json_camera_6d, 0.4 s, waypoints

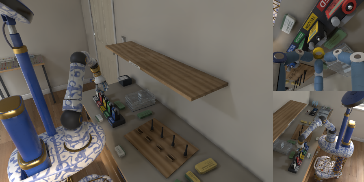R -261 4 1406, 30 87 40, 74 -48 47, 14, tips 0 -20 132, 17 11 133, -2 2 130. Base. Camera 915, -2 -86 -51
{"arm": {"position": [-0.261, 0.004, 1.406], "rotation": [-0.600, -0.157, 0.785, 0.742, -0.476, 0.472], "gripper": 0.014, "thumb": [0.000, -0.020, 0.132], "index": [0.017, 0.011, 0.133], "middle": [-0.002, 0.002, 0.130]}, "base": [0.000, 0.000, 0.000]}

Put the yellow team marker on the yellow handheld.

{"arm": {"position": [-0.261, 0.015, 1.413], "rotation": [-0.662, -0.344, 0.666, 0.746, -0.388, 0.541], "gripper": 0.001, "thumb": [0.000, -0.015, 0.129], "index": [0.012, 0.003, 0.128], "middle": [-0.002, 0.002, 0.130]}, "base": [0.000, 0.000, 0.000]}
